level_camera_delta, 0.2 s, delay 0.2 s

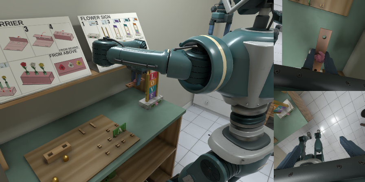R 447 174 981, 0 100 0, 89 0 45, 110. L -3 413 887, -7 100 6, -73 -10 68, 25. Base. Camera 639, 0 47 88, 100 -1 0

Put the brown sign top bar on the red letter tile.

R500500500 L579455553496500495475
